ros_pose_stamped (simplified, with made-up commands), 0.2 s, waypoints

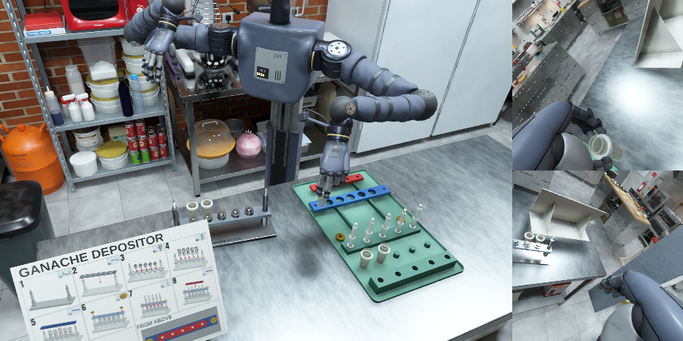R 379 -270 402, 0 0 -100, 100 0 0, 96, tips 15 -12 123, 21 106 124, 4 106 125, -13 107 122, -28 104 102. L 536 336 238, 0 0 -100, -98 -18 0, 27, tips 15 -25 124, 24 -67 125, 6 -67 125, -10 -43 56, -22 -41 51. Base. Camera 1364 475 914, -74 -31 -60, -40 92 2
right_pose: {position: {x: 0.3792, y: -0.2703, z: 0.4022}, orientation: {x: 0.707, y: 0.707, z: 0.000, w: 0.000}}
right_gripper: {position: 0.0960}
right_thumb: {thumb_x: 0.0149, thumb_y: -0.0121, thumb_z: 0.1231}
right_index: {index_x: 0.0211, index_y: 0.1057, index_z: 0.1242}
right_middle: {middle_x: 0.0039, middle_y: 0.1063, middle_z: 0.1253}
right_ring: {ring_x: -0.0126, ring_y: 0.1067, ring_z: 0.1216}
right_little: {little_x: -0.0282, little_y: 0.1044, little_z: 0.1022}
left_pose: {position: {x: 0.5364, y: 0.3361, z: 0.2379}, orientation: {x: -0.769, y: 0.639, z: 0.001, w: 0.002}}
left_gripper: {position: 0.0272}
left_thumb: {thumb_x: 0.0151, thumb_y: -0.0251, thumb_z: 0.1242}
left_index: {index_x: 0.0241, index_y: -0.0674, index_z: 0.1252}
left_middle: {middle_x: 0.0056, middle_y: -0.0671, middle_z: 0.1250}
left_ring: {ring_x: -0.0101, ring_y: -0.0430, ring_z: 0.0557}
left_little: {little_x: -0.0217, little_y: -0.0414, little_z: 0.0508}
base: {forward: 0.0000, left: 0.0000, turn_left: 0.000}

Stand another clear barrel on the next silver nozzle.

right_pose: {position: {x: 0.3793, y: -0.2704, z: 0.4020}, orientation: {x: 0.707, y: 0.707, z: 0.000, w: 0.000}}
right_thumb: {thumb_x: 0.0149, thumb_y: -0.0120, thumb_z: 0.1231}
left_pose: {position: {x: 0.5500, y: 0.2835, z: 0.2442}, orientation: {x: -0.782, y: 0.624, z: 0.001, w: 0.002}}
left_gripper: {position: 0.0123}
left_thumb: {thumb_x: 0.0160, thumb_y: -0.0385, thumb_z: 0.1206}
left_index: {index_x: 0.0230, index_y: -0.0604, index_z: 0.1235}
left_middle: {middle_x: 0.0060, middle_y: -0.0613, middle_z: 0.1227}
left_ring: {ring_x: -0.0102, ring_y: -0.0433, ring_z: 0.0555}
left_little: {little_x: -0.0213, little_y: -0.0414, little_z: 0.0508}
